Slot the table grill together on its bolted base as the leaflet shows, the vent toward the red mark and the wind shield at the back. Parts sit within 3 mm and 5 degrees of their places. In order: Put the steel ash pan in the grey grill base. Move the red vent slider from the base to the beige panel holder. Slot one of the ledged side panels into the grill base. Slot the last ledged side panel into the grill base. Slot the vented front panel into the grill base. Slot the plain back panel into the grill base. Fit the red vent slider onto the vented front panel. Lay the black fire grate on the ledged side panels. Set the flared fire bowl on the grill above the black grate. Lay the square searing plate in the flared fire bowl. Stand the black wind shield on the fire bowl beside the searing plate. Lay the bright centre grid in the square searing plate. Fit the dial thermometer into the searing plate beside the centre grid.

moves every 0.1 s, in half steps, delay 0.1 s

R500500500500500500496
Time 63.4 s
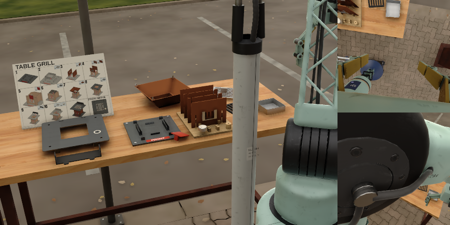C525 R640635645500600500596500528176e607487552

R494508511
R487520530500500500489
R476536554500498500500
R466548572500498500493
R462556581500498500500
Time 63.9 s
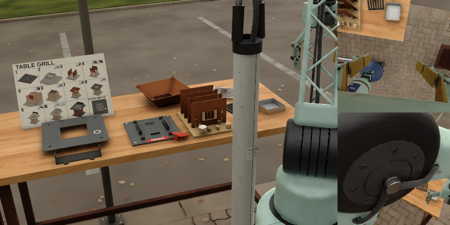C525 R636640653500600500596500528162e607489557

R461560585502498499492
R461560585
R461558583504496500492
R461560583
R461562583504496500492
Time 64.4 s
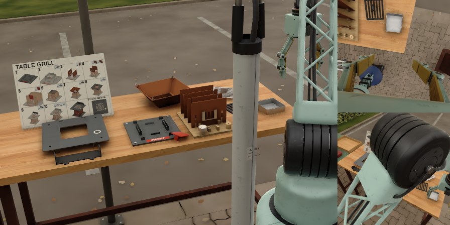C525 R626655674500600498595500530143e605502579

R461562585
R463564584505498502493
R464564582505496502500
R463566580
R461568579504498500500
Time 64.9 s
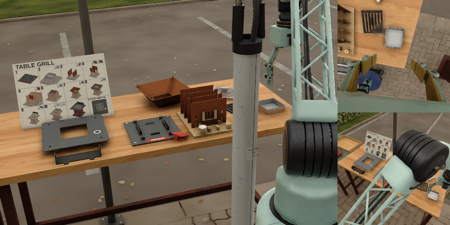C525 R617671696500600498594501533129e602519599

R464572577504498500500
R471572568
R475568553
R486554533506498499500
R494540516
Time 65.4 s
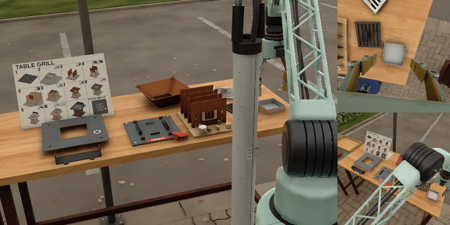C525 R609688712500600497594501534129e598538615

R499526503
R500514500
R500508500
R500504500
hold
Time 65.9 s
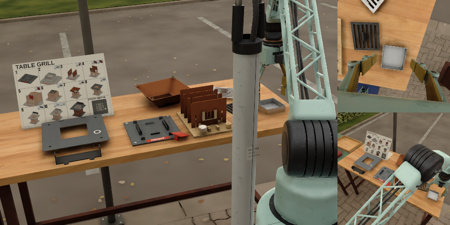C525 R608694713500600499594500534129e598541618

hold
R500502500
R502514499
R501526497501500502500
R499534498
R499532498
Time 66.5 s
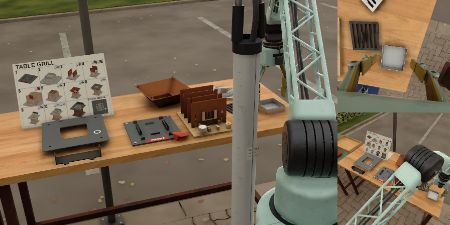C525 R609697713500600500594500534129e598542618

R500530500
R502528499
R500516500
hold
hold
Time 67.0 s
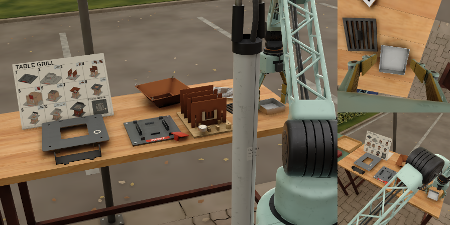C525 R609704713499600500594501534129e599546621

R500498500502500499460
R500500500500500500460
R500500500500500500460
hold
R500500500500500500460
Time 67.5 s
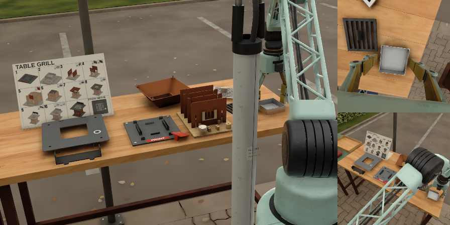C525 R608703713500600500594500534124e599546621

R500498500500500500460
R500498500500500500490
R500498500500500500490
R500498500500500500490
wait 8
R500474500500502500500
R497448499500504500500
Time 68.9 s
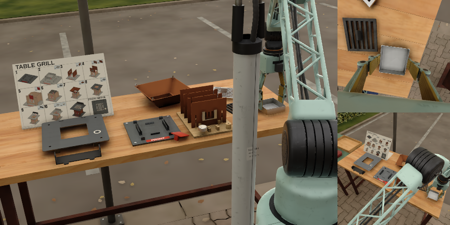C525 R608704713500600500594500534099e599546621

R489416496500512500500
R480404494500520500500
R462398488497524499500
R447400484497526499500
R429414479497528499500
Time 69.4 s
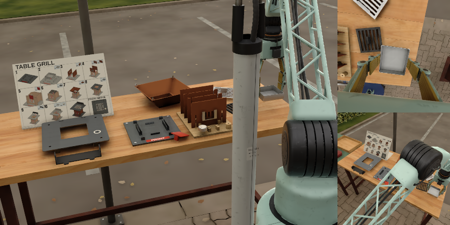C525 R605684711500600501598500522099e596534613

R419424475498528501500
R409436473498528501500
R404444471496530502500
R400454468496532502500
R396462468497532503500
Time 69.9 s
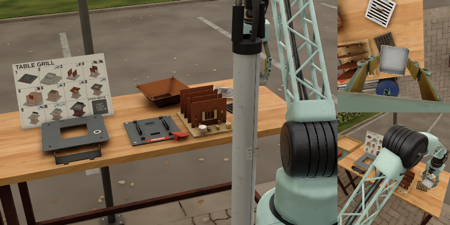C525 R584665705501600501600499496099e583521602

R393470467499532503500
R393474467499532503500
R390482466498532501500
R391486467498532501500
R391492467497532503500
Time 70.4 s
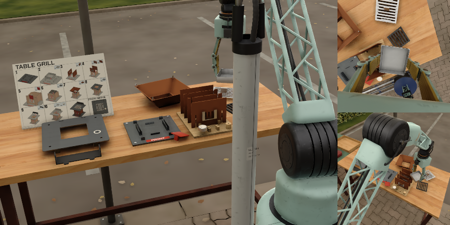C525 R559658697501600501595500470099e569514594

R390496466497534503500
R390502466499534503500
R390506466499532503500
R391510467499532503500
R391514467499532503500
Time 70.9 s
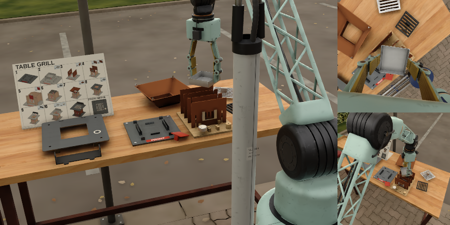C525 R531657689501600500582499442099e554513590

R393520467499532503500
R395524466499530503500
R396530468499530503500
R397534470501530502500
R399544471501530502500
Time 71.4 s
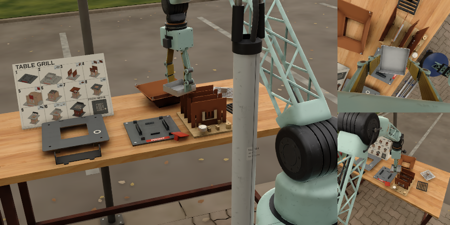C525 R501663680501600500559499419099e539516588

R406554470501528502500
R413566473500526504500
R426574476500524504500
R446578482502522504500
R466574489501518502500
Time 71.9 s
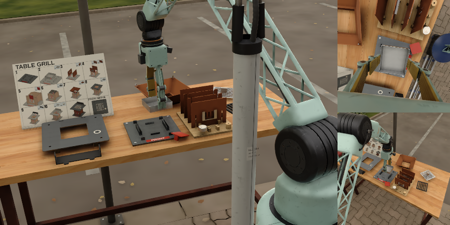C525 R477678673501600500537499407099e523524590

R484558494502512504500
R495542498
R500524500501502502500
R501514502
R500510500
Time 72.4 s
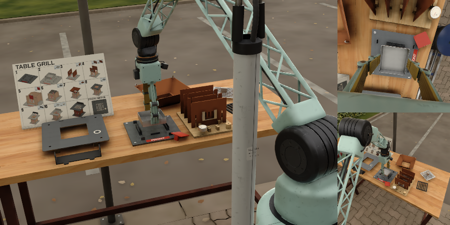C525 R472692671500600500527500404099e518531593

R502506499
R502502499
R500502500
hold
hold
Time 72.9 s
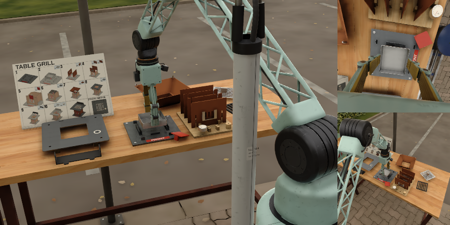C525 R472694671500600500527500404099e518532594

hold
R500506500501500502500
R498514501502500504500
R498520501
R499518498
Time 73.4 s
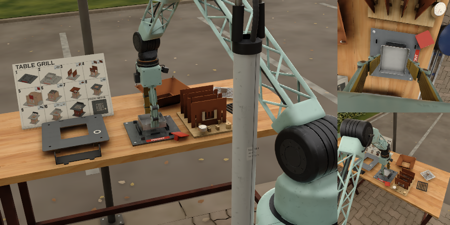C525 R472696671499600501527501404099e518533595

R500516500
R500516500
R500518500
R500516500
R500510500
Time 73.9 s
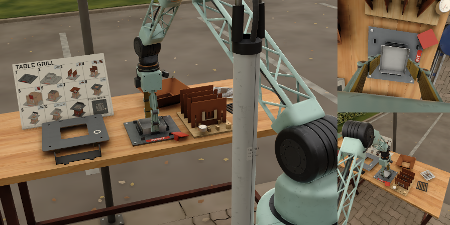C525 R472701671499600501527501404099e517535596

hold
hold
R500502500501500502518
hold
hold
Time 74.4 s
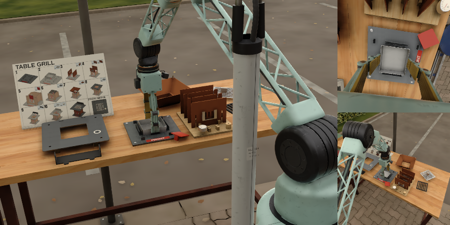C525 R472702671499600501527501404103e516536597

hold
hold
R500500500
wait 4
R500502500
hold
hold
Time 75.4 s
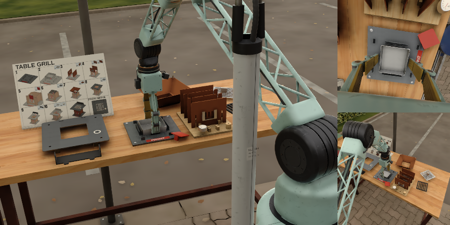C525 R472702671499600501527501404118e517536597

hold
R500476500
R500454500501502502491
R500444496503510512500
R500456491506518524481
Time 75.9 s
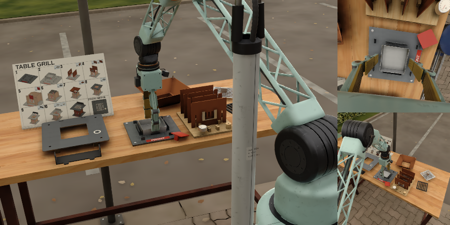C525 R472700671498600501527501404118e518534595

R505466482509524529500
R509468476510526528481
R510474469513530525500
R512482464513532520487
R513490459515532515500
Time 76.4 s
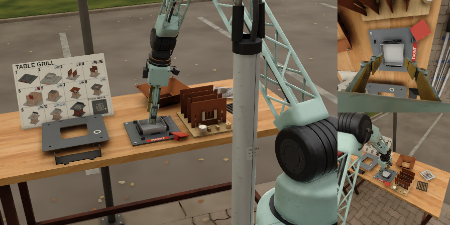C525 R473689666478597513504514401088e528519586

R514496459516532511487
R514500457520532506500
R518504457521534502487
R518508457523532498500
R521516453525530498486
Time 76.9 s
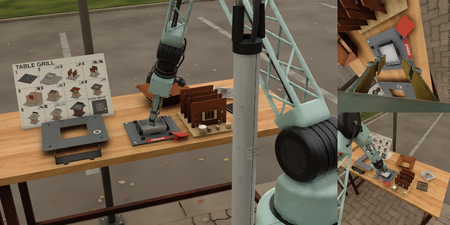C525 R476687656477590536474530408058e528509574

R521518453527528492500
R518516457527528488488
R518516461526526480500
R517518464526524475489
R515518465525522472500
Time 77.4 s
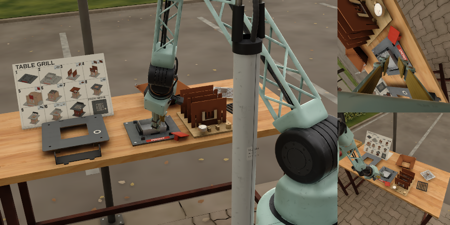C525 R481690645493580559456551426035e513511565

R514516467526522471490
R513516470526522469500
R513518470525522467496
R512518473523522468500
R513520475523522468500
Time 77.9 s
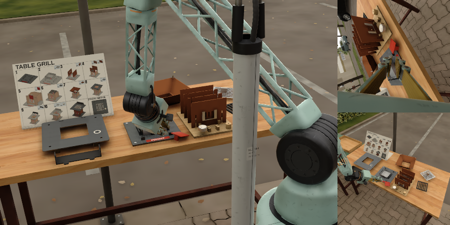C525 R486693637522565573460574446013e488524559

R514520476523522468500
R513522479521524469500
R514524483520526471500
R517526490518528472500
R516524502516524477500
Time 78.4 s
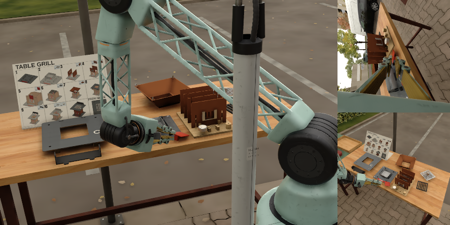C525 R491697631548545575471589465013e467545556

R514520511511518486500
R512516512506510495500
R510510513
R507506510
R503502507
